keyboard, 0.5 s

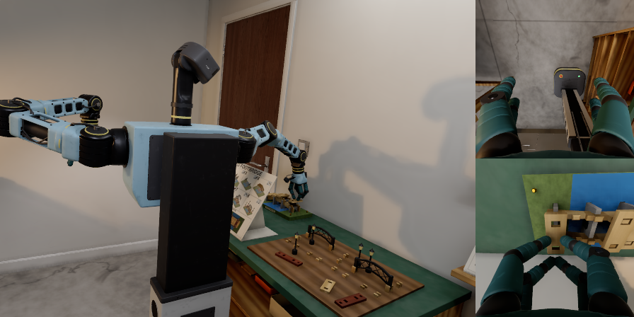R 359 466 1610, 17 98 10, -54 1 84, 12, tips 18 -12 131, 19 16 131, -19 6 130, -19 -5 130. L -548 287 1226, 0 100 0, 86 0 51, 112, tips 19 66 131, 19 -66 131, -19 -66 131, -19 66 131. Base. Camera 567, 2 18 98, 100 -9 0

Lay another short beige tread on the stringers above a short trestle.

R> a1 f4 x12
